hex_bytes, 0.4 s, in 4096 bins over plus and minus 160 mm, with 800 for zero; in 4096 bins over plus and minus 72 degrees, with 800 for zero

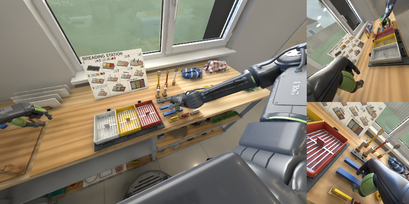R 131 524 397, 0 100 0, -35 0 94, 17, tips 15 24 124, 15 69 125, 6 43 74, -10 40 67, -22 39 60. L -475 392 236, 15 97 21, -55 26 -80, 9, tips 15 -30 125, 16 -64 125, 6 -43 74, -10 -40 66, -21 -39 60. Base. Camera 1370, 0 75 66, 100 0 0

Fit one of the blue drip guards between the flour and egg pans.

7FB7FE8A7800800800D40800800800800800800800800800800800800800800800800800800800800800E88800800800800800800800800800800800800800800800800800800
